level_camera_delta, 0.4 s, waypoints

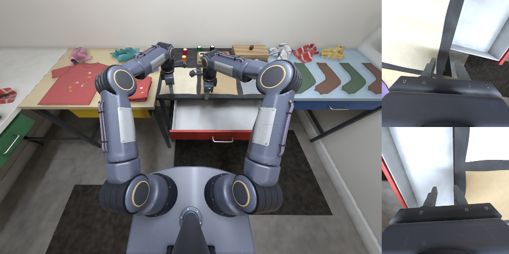R 93 563 557, 0 100 4, 0 -4 100, 41. L -121 556 603, 0 100 0, 15 0 -99, 48. Base. Head 0 60. Camera 1426, 0 86 51, 100 0 0

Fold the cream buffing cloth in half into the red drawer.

R482496549497500500502 L509502508500515500494 B500500500
